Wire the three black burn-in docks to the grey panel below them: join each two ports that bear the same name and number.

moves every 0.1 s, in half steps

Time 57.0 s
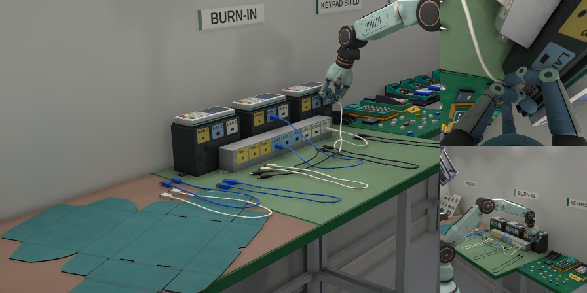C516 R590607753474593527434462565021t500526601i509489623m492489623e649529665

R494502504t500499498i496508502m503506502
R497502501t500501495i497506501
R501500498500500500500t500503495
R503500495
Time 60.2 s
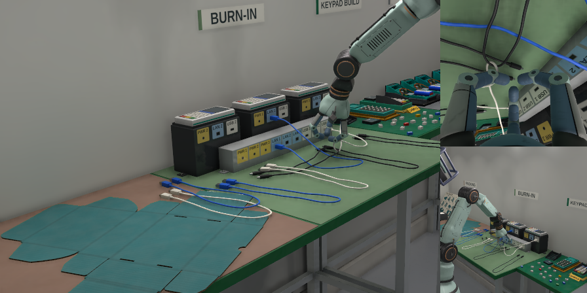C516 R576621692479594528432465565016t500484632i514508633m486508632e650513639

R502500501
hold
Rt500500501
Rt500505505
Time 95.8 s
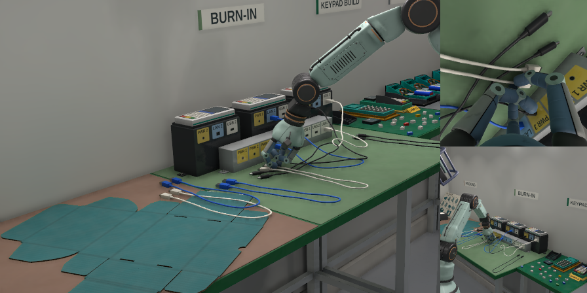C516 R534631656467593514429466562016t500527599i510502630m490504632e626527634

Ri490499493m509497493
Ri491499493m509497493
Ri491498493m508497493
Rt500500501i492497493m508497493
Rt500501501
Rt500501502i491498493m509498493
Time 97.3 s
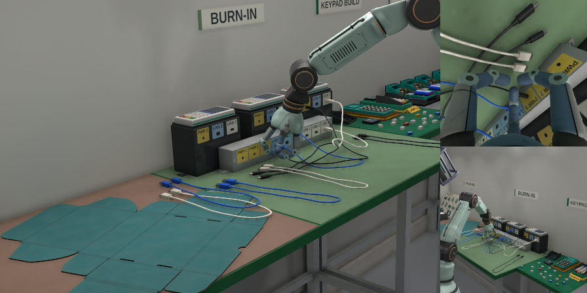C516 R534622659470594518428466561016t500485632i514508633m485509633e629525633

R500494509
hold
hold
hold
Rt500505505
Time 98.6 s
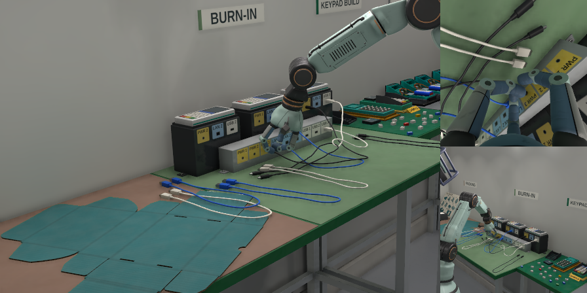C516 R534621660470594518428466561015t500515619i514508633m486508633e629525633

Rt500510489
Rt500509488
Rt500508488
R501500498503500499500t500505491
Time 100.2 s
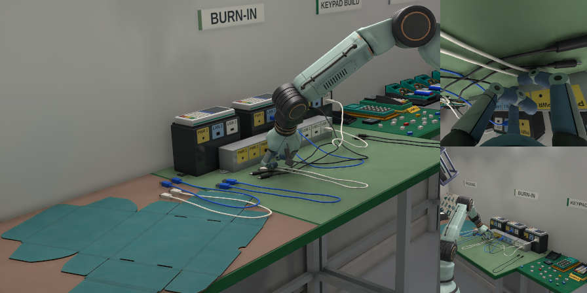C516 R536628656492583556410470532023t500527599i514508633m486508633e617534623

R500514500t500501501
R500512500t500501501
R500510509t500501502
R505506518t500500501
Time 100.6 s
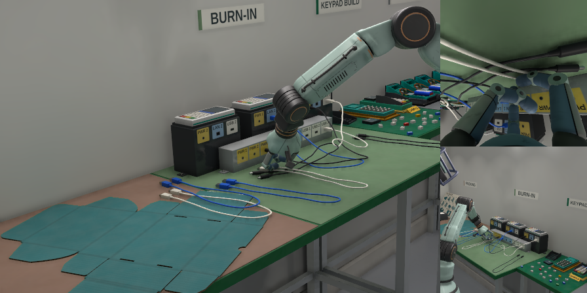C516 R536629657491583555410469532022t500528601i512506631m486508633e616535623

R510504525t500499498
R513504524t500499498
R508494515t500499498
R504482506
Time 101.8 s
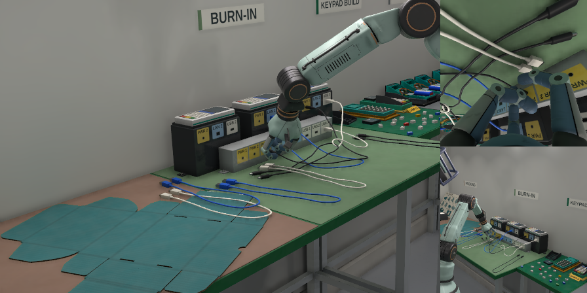C516 R536623660485591539417468545024t500527599i514508633m486508633e622529628

R496492503479508512500t500499498
R496494503481508513500
R496494503482508516500
R496494503482508516500t500500501
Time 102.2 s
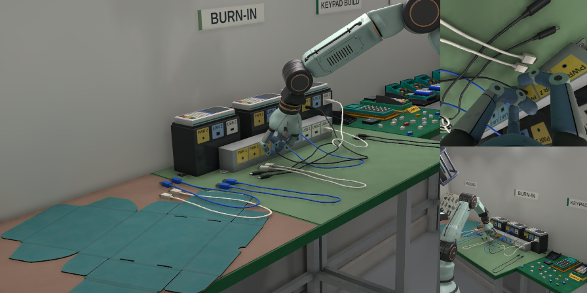C516 R535622660477594526423466554024t500527598i514508633m486508633e626527631

R496494503482508516500
R497494501484506515500t500501502
R497496501489504508500t500501502
Rt500501501
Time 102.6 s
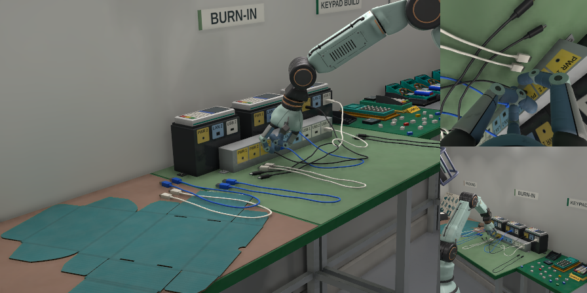C516 R534621660471594518428466560024t500528601i514508633m486508633e629525633

Rt500500498
Rt500499498
Rt500499498
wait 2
R503512495500496500500t500500501
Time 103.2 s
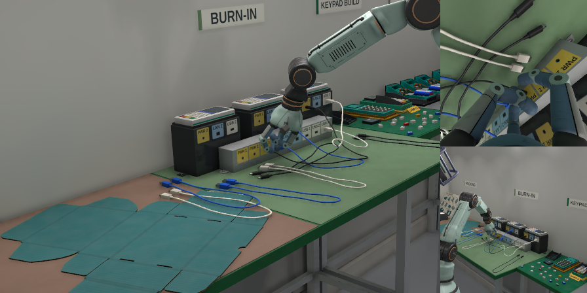C516 R534621660471594518428466560024t500527598i514508633m486508633e629525633

R504522491499492502500
R504528491499488502500t500501502
R502530492500488500500t500501502
R501528494500492500500
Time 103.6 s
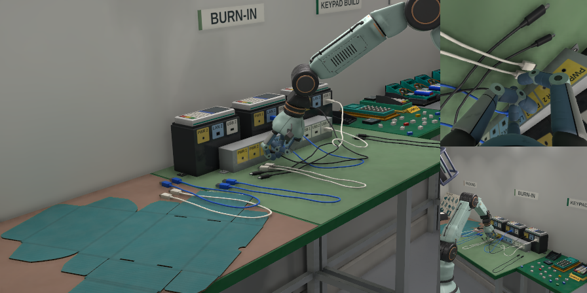C516 R535626658469594516424465555024t500528600i514508633m486508633e628526633

R500526496500494500500t500499498
R498520499t500499498
R497518501t500499498
R497514501
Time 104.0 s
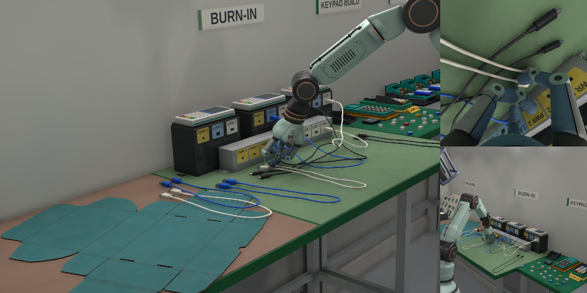C516 R535630658468594516423465553024t500527598i514508633m486509633e627527634

R497510501
R497508501t500500501
Rt500501501
Rt500501502
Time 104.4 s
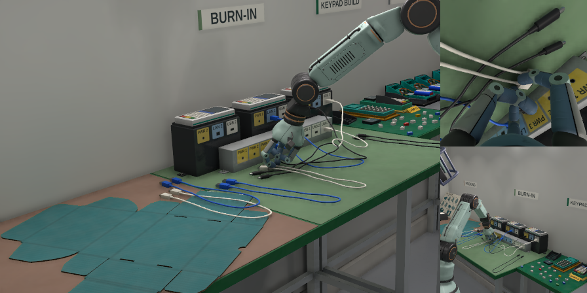C516 R534631658468594516423465553024t500527599i514508633m487509632e626528634

Rt500501502
Rt500500501i495497501m504497501
Rt500499498i494497500m505496499
Ri492495494m508495494
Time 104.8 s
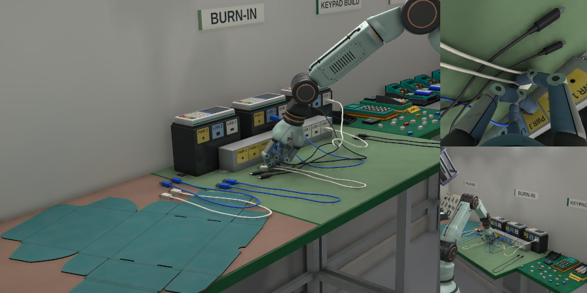C516 R534631658468594516423465553019t500528600i511506634m489507633e626528634

Ri492495493m508495493
Ri491496493m508496493
Ri491498493m509497493
Ri490499493
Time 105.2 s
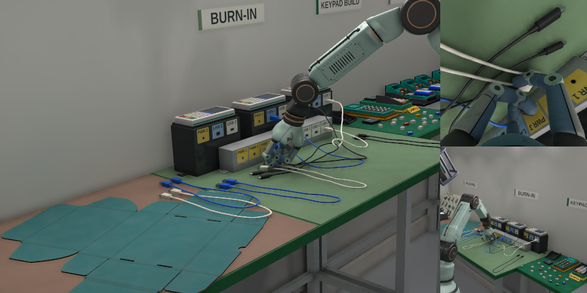C516 R534632658469594515423465553014t500527598i508502629m491503629e626528634

Rt500501501
Rt500501502m509499494
Rt500501502
hold
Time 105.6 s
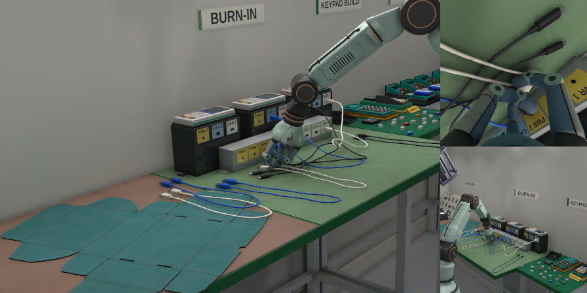C516 R534632658469594515423465553014t500528600i507502629m491502629e626528634

hold
R500486500
R500470500
R504446502497502501500
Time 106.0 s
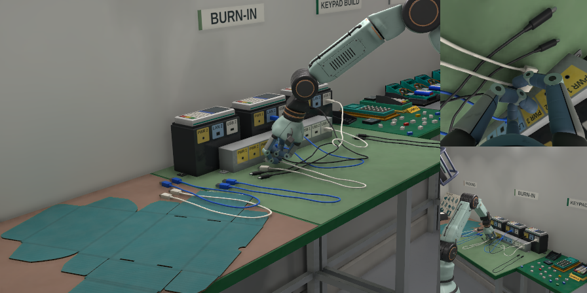C516 R534627658469594515423465553014t500528600i507502629m491502629e627527634

R513428506498504499500
R536424517498506499500
R559434526497508501500
R577456534497510501500
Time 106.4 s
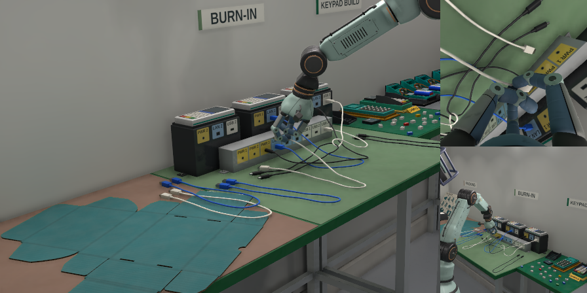C516 R544612662468594515426466558014t500528600i507502629m491502629e637519633

R588476538498512499500
R594490540498512499500
R593498542498510499500
R590504549498510499500
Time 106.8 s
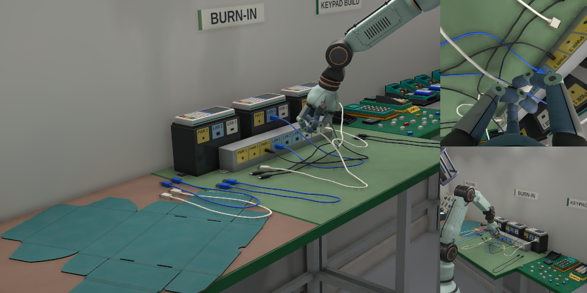C516 R564611671469594516431466564014t500528601i507502629m491502629e651511633

R584510555496510498500
R570518567496510498500
R551526575498510499500
R529536580498510499500
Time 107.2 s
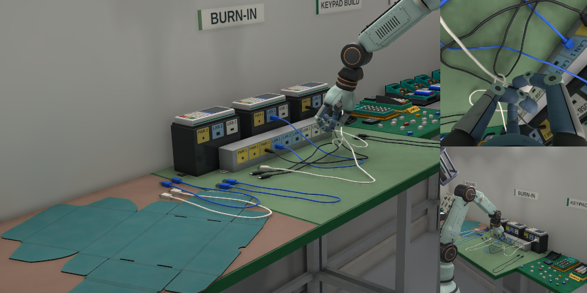C516 R578615686471594516436468570014t500528600i507502629m491502629e657509635

R508540577500510500500
R491540562500508500500
R483536545
R484526528500502500500
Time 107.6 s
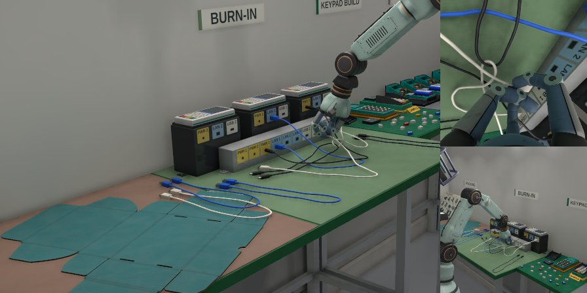C516 R576623698471594517439469573014t500528601i507502629m491502629e650515643

R489518515
R495508506
hold
hold
hold
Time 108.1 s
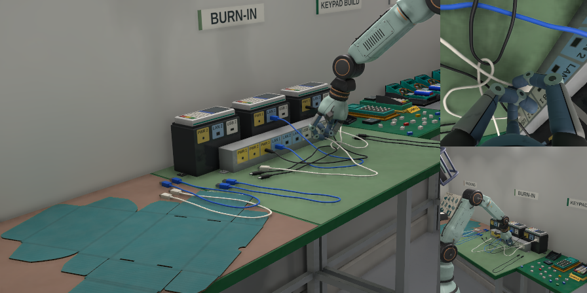C516 R575625699471594517439468573014t500528600i507502629m491502629e648517645

hold
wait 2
R489502510
R480504519500498500500
R482504520
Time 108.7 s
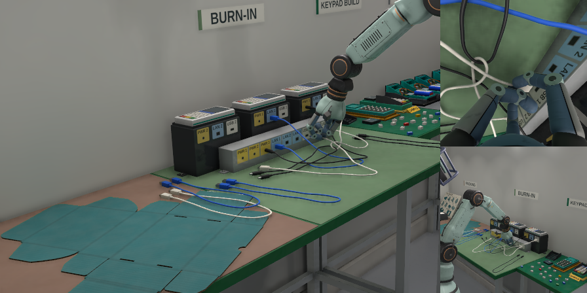C516 R572625701471594517439468573014t500528601i507502629m491502629e646518646

R487500514
R491498509
R492500507
R496500505
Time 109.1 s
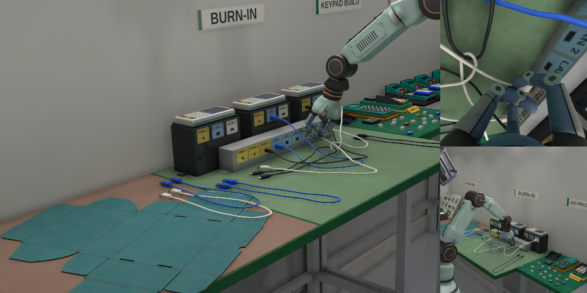C516 R570625704471594517439469572014t500528600i507502629m491502629e645520648

R496500503
R496500503
hold
hold
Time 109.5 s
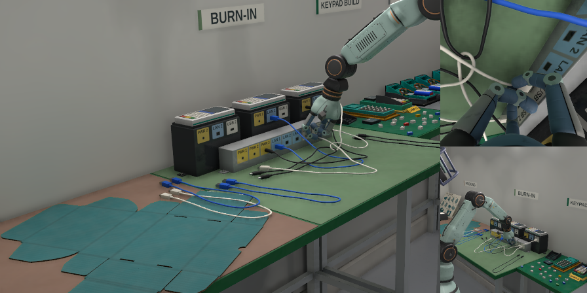C516 R570625704471594517439469572014t500528601i507501628m491501628e644520648

R496498505
R491498509
R490498513504498497500
R487498514507496494500
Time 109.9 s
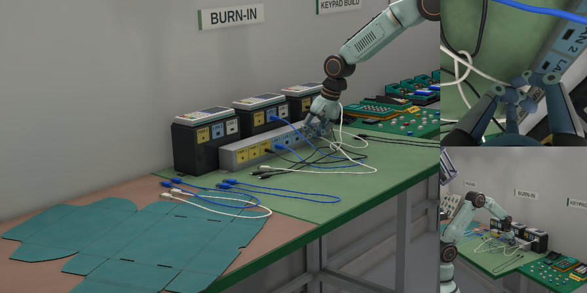C516 R569625705472594517438469572014t500528601i507499627m491499627e644521648

R487500514507496494500t500499498m507502497
R485502513507496494500m506503498
R484500515506496492500t500500499i491505497
R483500516506496492500t500500501i492507498m507506500
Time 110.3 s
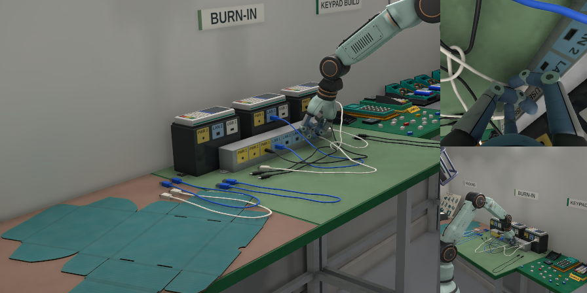C516 R568625706477595521434469569015t500528599i507495625m490495625e641522648

Rt500500502i495504499m507506500
Rt500500502m507506499
hold
hold
R496500505
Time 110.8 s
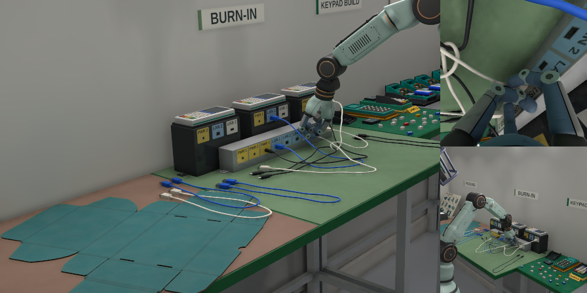C516 R567625707478595522433469567016t500528601i507494625m490494625e641523649

R500500500
R503500495
R505500494
R505498494t500500499
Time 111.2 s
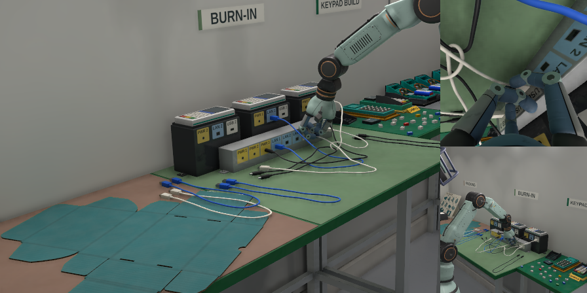C516 R568625706478595522433468567014t500528601i507498627m490498627e642522648

R506498492i494500497
R505500494i494499496m507500496
Rt500500502
Rt500500501i494499496
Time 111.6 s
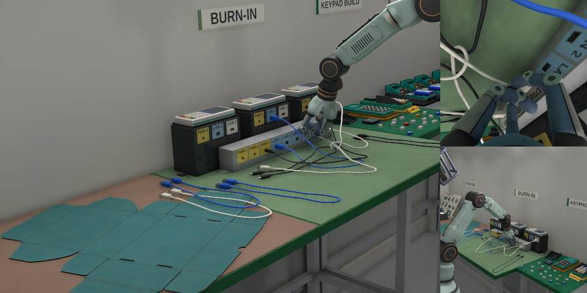C516 R569625705478595522433468567014t500528601i507501628m490501628e642521647

Rt500499498m507499495
R504498497t500489511i504506505m498504505
R504486495t500463530i508509506m494507506
R503468495t500460530i509509505m494508505
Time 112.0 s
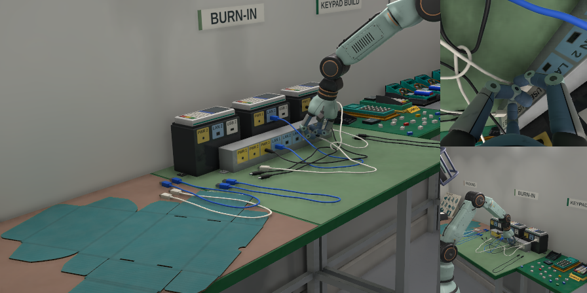C516 R569624705478595522433469567010t500515615i510505632m489504632e643521647

R500442491500498500500m496507503
R497422483500494500500t500486506i502501500m499502500
R483418465500490500500i499498499m501499499
R466428446502488501500t500498500
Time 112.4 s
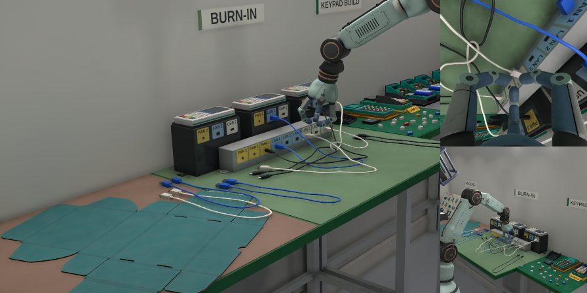C516 R568609701477595521431468565018t500484633i515510634m485509634e648516642

R446450432502488501500
R436474425500488500500i499499499
R429490422500488500500
R429498422499488502500
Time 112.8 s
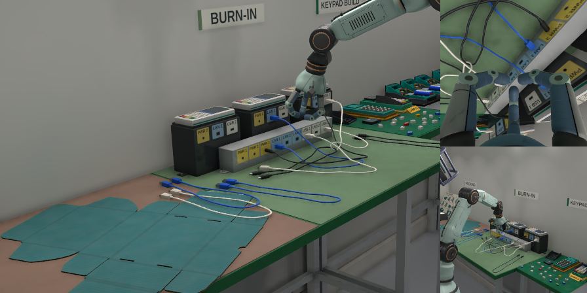C516 R555602685475595520425467558017t500484633i514508633m486508633e645516637

R429502420499488502500
R428502419501486503500
R428510419501486503500
R433522426499488502500
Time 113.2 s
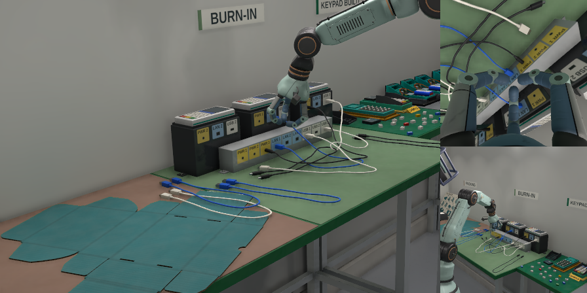C516 R539602668472594518420466550017t500484632i514508633m486508633e636519634

R443544438499488502500
R458562453501490503500
R477566474501492503500
R492560489499494502500
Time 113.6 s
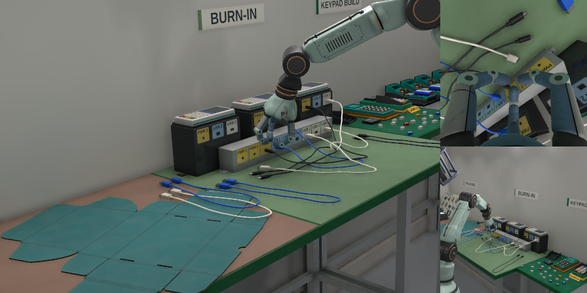C516 R530614657470594517417466544017t500484633i514508633m486508633e628525632

R498544499
R500528500500498500500
R500514500
R502504501
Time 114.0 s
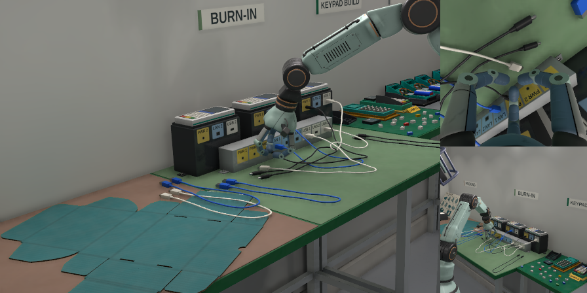C516 R529621657469594516416466543017t500484633i514508633m486508633e626527632

hold
hold
Rt500506503
Rt500505504
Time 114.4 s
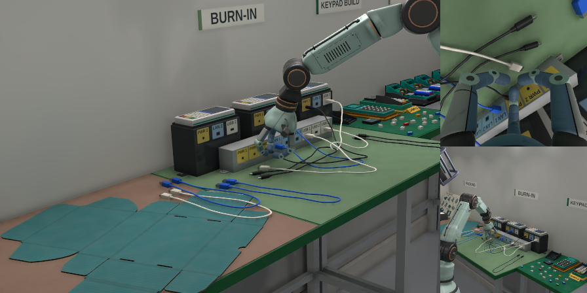C516 R529621657469594516416466543015t500487634i514508633m486508633e626527633

Rt500512496
Rt500514492
Rt500514492
Rt500513491
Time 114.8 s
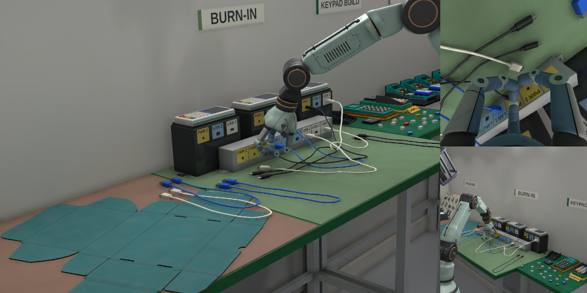C516 R529621657469594516416466543007t500502627i514508633m486508633e626527633

Rt500512490
Rt500511490
Rt500511489
Rt500510489
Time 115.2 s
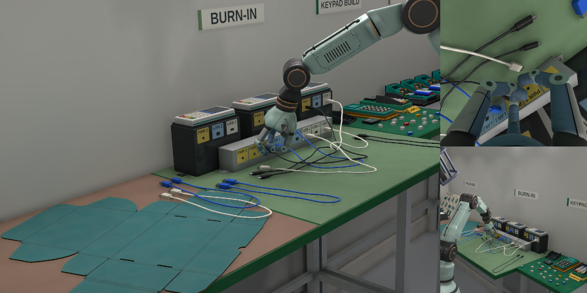C516 R529621657469594516416466543017t500517614i514508633m486508633e626527633

Rt500509488
Rt500508488
R501502498t500506491
R503508495
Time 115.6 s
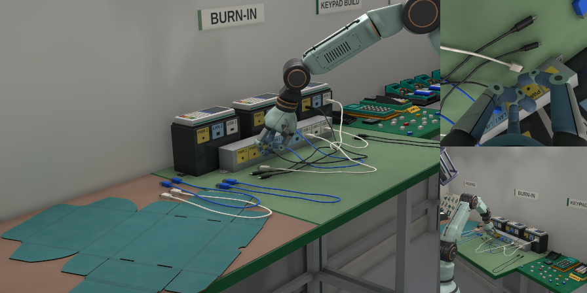C516 R530621657469594516416466543024t500527601i514508633m486508633e626527632

R504516491
R506522487
R506524487t500500501
R505524489t500500502
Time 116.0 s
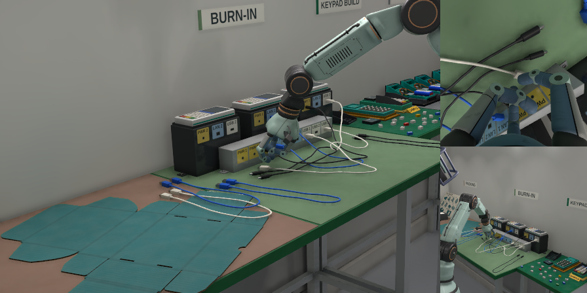C516 R531626654469594516416466542024t500528600i514508633m486508633e625528632

R504522491t500500501
R502518496t500500498
R498516499
R497514501
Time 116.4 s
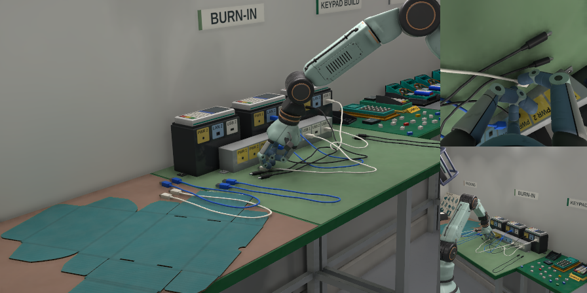C516 R531630654469594516416466542024t500528599i514508633m486508633e624529632

R497512501
R499508502
R499504502
Rt500500501
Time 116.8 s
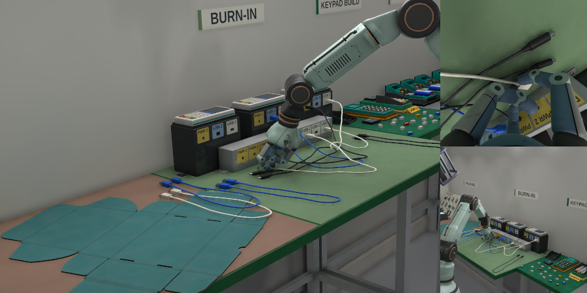C516 R530632654469594516416466543024t500528599i514508633m486508633e623530632

Rt500500502
hold
hold
Rt500500498i495497501m505497501
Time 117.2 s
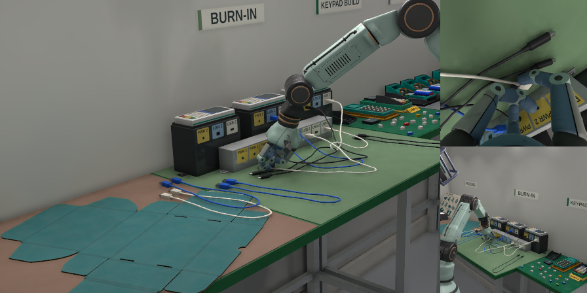C516 R530632654469594516416466543024t500528601i514508633m486508633e623530632

Ri492495494m508495494
Ri492495494m508495494
Ri492495493m508495493
Ri491497493m508496493
